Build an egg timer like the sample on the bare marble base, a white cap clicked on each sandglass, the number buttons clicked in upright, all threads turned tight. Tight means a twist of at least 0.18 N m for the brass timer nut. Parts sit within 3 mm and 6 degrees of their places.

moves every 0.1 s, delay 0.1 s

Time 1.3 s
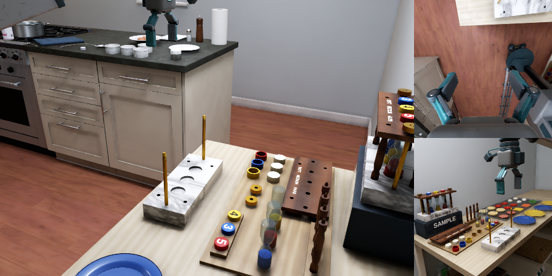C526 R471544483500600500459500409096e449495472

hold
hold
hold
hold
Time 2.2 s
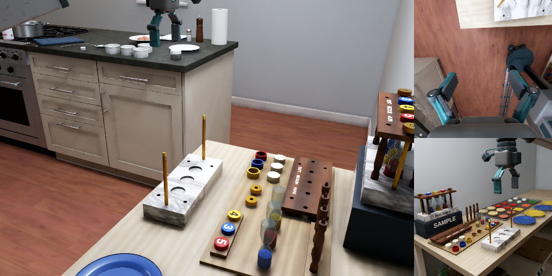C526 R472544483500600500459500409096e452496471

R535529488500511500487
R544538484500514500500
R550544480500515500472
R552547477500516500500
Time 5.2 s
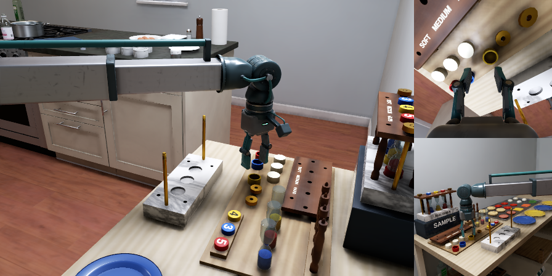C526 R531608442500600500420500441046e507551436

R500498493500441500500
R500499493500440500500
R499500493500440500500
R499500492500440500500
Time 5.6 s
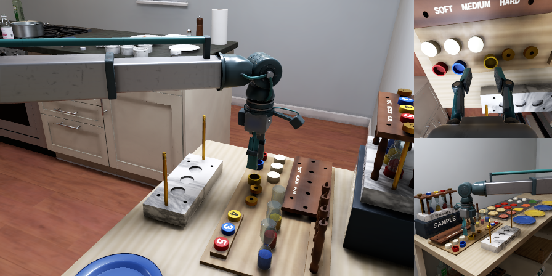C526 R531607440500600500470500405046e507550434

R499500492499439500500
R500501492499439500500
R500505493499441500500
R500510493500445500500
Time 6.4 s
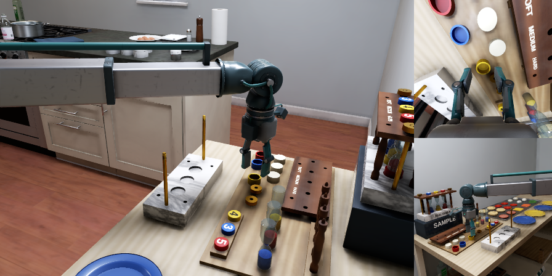C526 R531610436500600500577500436046e507553431

hold
hold
hold
R499504501
R499508501
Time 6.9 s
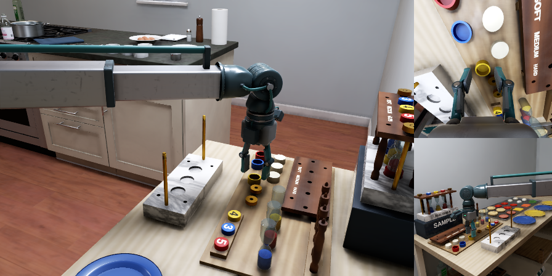C526 R531612436500600500581500441046e507554430

R499511501
R500512500
R500509500
R500505500500500500478
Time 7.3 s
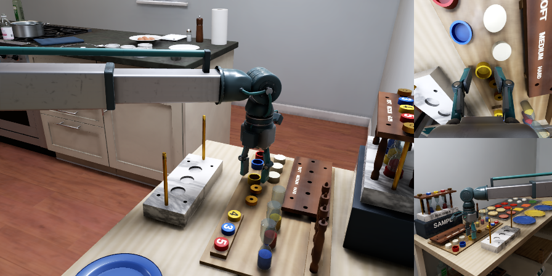C526 R531615436500600500581500441046e506557431

R500502500
hold
hold
hold
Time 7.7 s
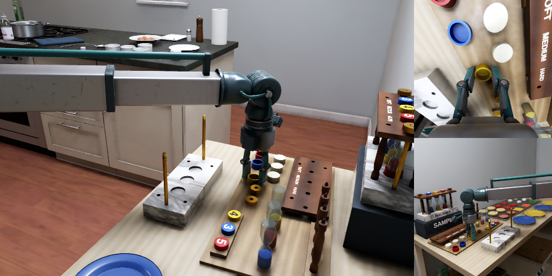C526 R531616436500600500581500441033e506558431

hold
R500499500
R500495500
R499487500500501500500
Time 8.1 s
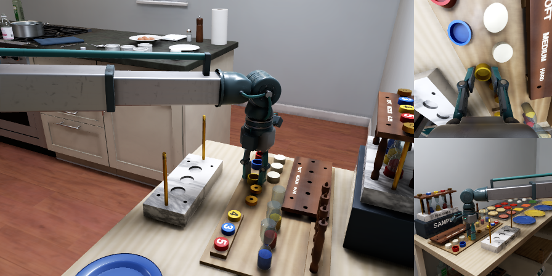C526 R531616436500600500581500441032e506558431

R495475499500505500500
R488465497500511500500
R473465494500523500500
R458471492500535500500
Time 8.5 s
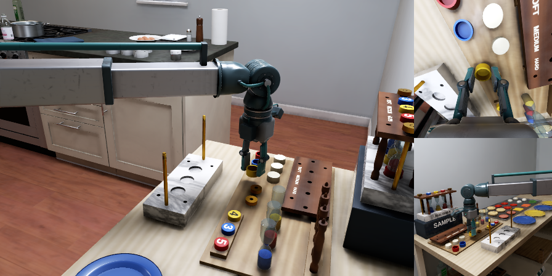C526 R529608435500600500577500436032e505552430

R445481490500546500500
R438491488500552500500
R435497487500556500500
R435500487500556500500
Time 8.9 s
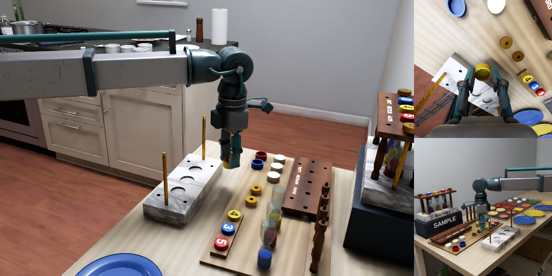C526 R512602432501600500537500407032e490546427

R440506489500552501500
R449512490500544501500
R463515493500533501500
R476514495500522500500
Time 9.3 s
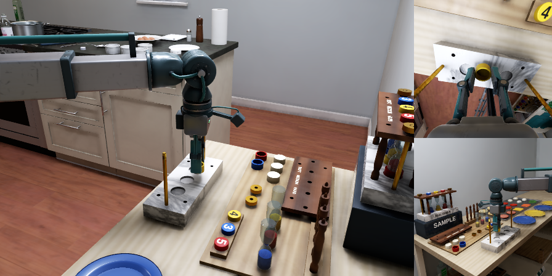C526 R494604428500600500483500401032e471547423

R487510497500512500500
hold
hold
hold
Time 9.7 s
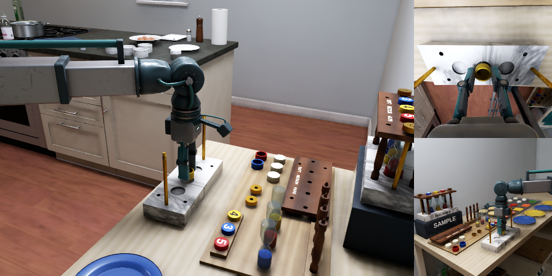C526 R489607427500600500469500405032e465550422

hold
R500501500
R500503500500500501500
R500505500
R500506500
R500507500
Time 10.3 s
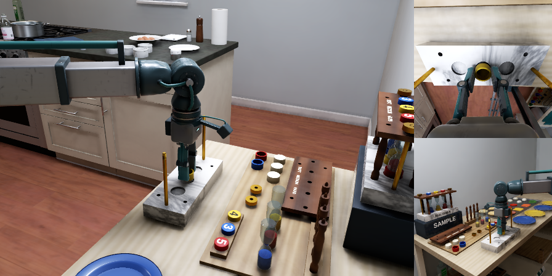C526 R489608427499600500469500405032e465551422

R500507500
R500506500
hold
hold
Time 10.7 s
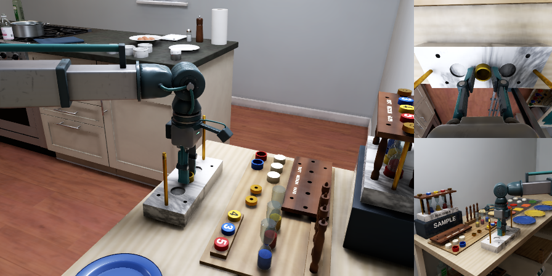C526 R489610427499600500469499405032e465553422

hold
R500500500500500500510
hold
hold
hold
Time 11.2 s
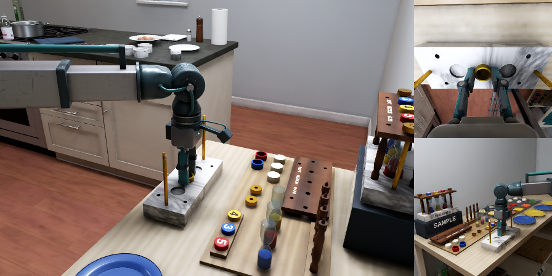C526 R489611427499600500469500405034e465553422

hold
R500494500
R501486501
R503475502501502500500
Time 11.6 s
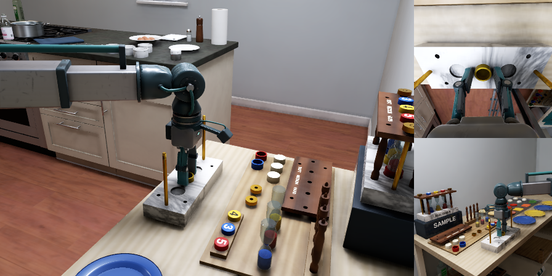C526 R489610427499600500469499405042e465553422

R508466505501504500500
R518470511500509500500
R530480517500515500500
R540491523500520500500
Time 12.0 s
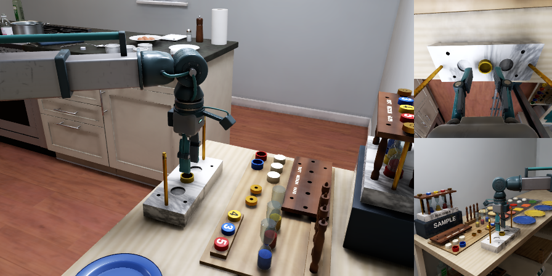C526 R491602428499600500465500406042e467545423

R546497526500523500503
R548499528500525500500
R548500529500525500504
R548500529500525499500
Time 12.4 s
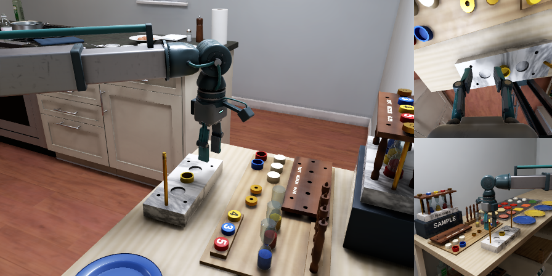C526 R504599436499600500445500417045e481543430

R549501528500525499500
R549506528500525499500
R548513528500525500500
R544524527500523500500
